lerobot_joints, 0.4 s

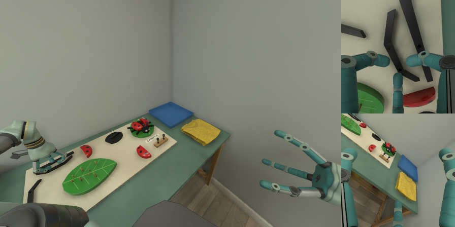R joints 33 53 -18 125 -81 57 -149, 426 -118 292, 23 97 -12, 96 -20 18, 142, tips 0 -82 147, 71 41 147, -71 41 147. L joints 108 112 -111 73 -126 100 14, 141 760 36, 0 0 -100, 13 99 0, 31, tips 0 24 132, 21 -12 132, -20 -12 132. Torso joints 267. Base. Camera 102 44 584, 75 40 -53, 47 -88 0
{"right_j1.pos": 32.9, "right_j2.pos": 52.6, "right_j3.pos": -17.7, "right_j4.pos": 125.5, "right_j5.pos": -80.9, "right_j6.pos": 57.4, "right_j7.pos": -149.0, "right_grip.pos": 100, "right_thumb_x.pos": 0.0, "right_thumb_y.pos": -81.8, "right_thumb_z.pos": 146.7, "right_index_x.pos": 70.7, "right_index_y.pos": 40.8, "right_index_z.pos": 146.7, "right_middle_x.pos": -70.7, "right_middle_y.pos": 40.8, "right_middle_z.pos": 146.7, "left_j1.pos": 107.9, "left_j2.pos": 112.0, "left_j3.pos": -111.3, "left_j4.pos": 72.9, "left_j5.pos": -126.0, "left_j6.pos": 100.4, "left_j7.pos": 14.1, "left_grip.pos": 22, "left_thumb_x.pos": 0.0, "left_thumb_y.pos": 23.7, "left_thumb_z.pos": 132.4, "left_index_x.pos": 20.6, "left_index_y.pos": -11.9, "left_index_z.pos": 132.1, "left_middle_x.pos": -19.9, "left_middle_y.pos": -11.8, "left_middle_z.pos": 132.1, "t1.pos": 266.7, "forward.pos": 0.0, "left.pos": 0.0, "turn_left.pos": 0.0}

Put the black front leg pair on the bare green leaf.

{"right_j1.pos": 32.9, "right_j2.pos": 52.6, "right_j3.pos": -17.7, "right_j4.pos": 125.5, "right_j5.pos": -81.0, "right_j6.pos": 57.4, "right_j7.pos": -148.9, "right_grip.pos": 100, "right_thumb_x.pos": 0.0, "right_thumb_y.pos": -81.8, "right_thumb_z.pos": 146.7, "right_index_x.pos": 70.7, "right_index_y.pos": 40.8, "right_index_z.pos": 146.8, "right_middle_x.pos": -70.7, "right_middle_y.pos": 40.8, "right_middle_z.pos": 146.8, "left_j1.pos": 106.1, "left_j2.pos": 113.4, "left_j3.pos": -111.3, "left_j4.pos": 76.0, "left_j5.pos": -124.8, "left_j6.pos": 98.6, "left_j7.pos": 8.1, "left_grip.pos": 22, "left_thumb_x.pos": 0.0, "left_thumb_y.pos": 23.8, "left_thumb_z.pos": 132.2, "left_index_x.pos": 21.2, "left_index_y.pos": -12.2, "left_index_z.pos": 132.3, "left_middle_x.pos": -20.3, "left_middle_y.pos": -12.2, "left_middle_z.pos": 132.3, "t1.pos": 266.7, "forward.pos": 0.1, "left.pos": 0.1, "turn_left.pos": 0.0}
